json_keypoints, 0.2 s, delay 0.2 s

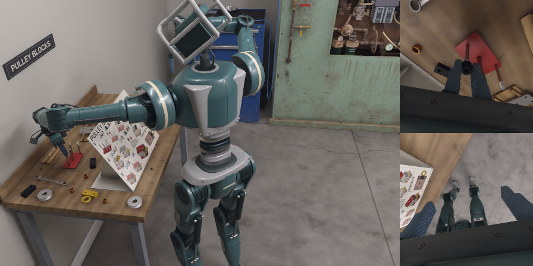R 396 -128 350, 0 0 -100, 0 -100 0, 110. L 449 490 93, -1 -20 -98, 100 -5 0, 17. Base. Camera -981 703 1042, 69 -46 -56, -57 -82 -4
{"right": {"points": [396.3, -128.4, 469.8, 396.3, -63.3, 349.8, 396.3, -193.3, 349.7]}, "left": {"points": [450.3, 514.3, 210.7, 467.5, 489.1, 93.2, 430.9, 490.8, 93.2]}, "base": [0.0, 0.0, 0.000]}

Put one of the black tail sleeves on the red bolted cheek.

{"right": {"points": [396.4, -128.3, 469.7, 396.4, -63.3, 349.7, 396.4, -193.3, 349.6]}, "left": {"points": [450.3, 514.2, 156.3, 463.6, 489.1, 38.8, 434.3, 490.5, 38.8]}, "base": [-0.1, 0.0, 0.000]}
